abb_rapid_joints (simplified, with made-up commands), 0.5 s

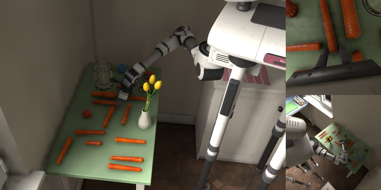R joints 56 86 -116 120 -125 58 57, 697 44 16, 33 11 -94, 33 -94 0, 36. Torso joints 676. Base. Camera 60 1077 1161, 32 -68 -67, -89 -45 3
MoveAbsJ [55.8,86.5,-115.6,120.1,-124.6,57.6,56.6], v10, fine, tool0;
g_MoveTo 35.7;
Set_torso [676.0];
Set_base [0.0,0.0,0.0];

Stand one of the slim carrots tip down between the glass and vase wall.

MoveAbsJ [56.0,86.5,-115.7,120.1,-124.6,57.6,56.5], v10, fine, tool0;
g_MoveTo 28.6;
